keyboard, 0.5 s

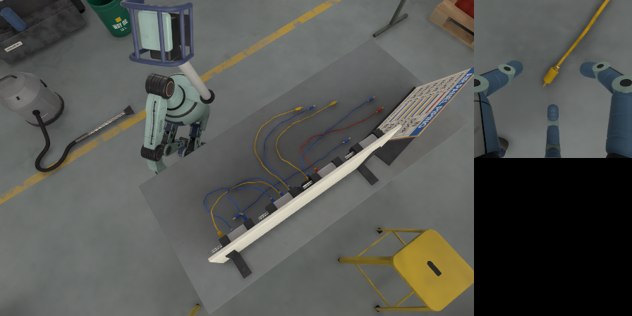R -633 2048 586, 1 100 4, -100 1 -6, 81, tips 0 -52 147, 41 24 147, -41 23 146. Base. Camera 2083, -8 93 36, 100 8 0

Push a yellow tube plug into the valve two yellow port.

> x17 thumb 0 7 -1 index -4 -3 -2 middle 4 -1 -1
